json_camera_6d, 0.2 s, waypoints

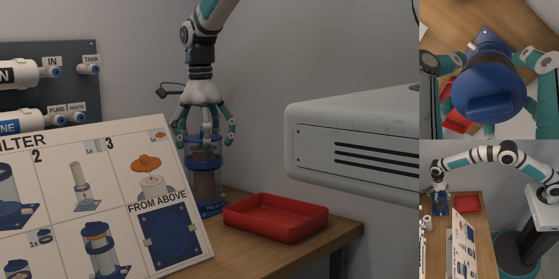R -16 2 1162, 4 98 20, 89 -12 43, 102, tips 0 -59 147, 56 -18 147, 35 48 147, -35 48 147, -56 -18 147. Camera 403, -4 -98 -20
{"arm": {"position": [-0.016, 0.002, 1.162], "rotation": [-0.446, -0.164, 0.880, 0.894, -0.124, 0.431], "gripper": 0.102, "thumb": [0.000, -0.059, 0.147], "index": [0.056, -0.018, 0.147], "middle": [0.035, 0.048, 0.147], "ring": [-0.035, 0.048, 0.147], "little": [-0.056, -0.018, 0.147]}}

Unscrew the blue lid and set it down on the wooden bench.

{"arm": {"position": [-0.016, 0.002, 1.163], "rotation": [-0.458, -0.161, 0.874, 0.888, -0.127, 0.442], "gripper": 0.091, "thumb": [0.000, -0.054, 0.147], "index": [0.050, -0.016, 0.147], "middle": [0.031, 0.042, 0.147], "ring": [-0.031, 0.043, 0.147], "little": [-0.051, -0.016, 0.147]}}
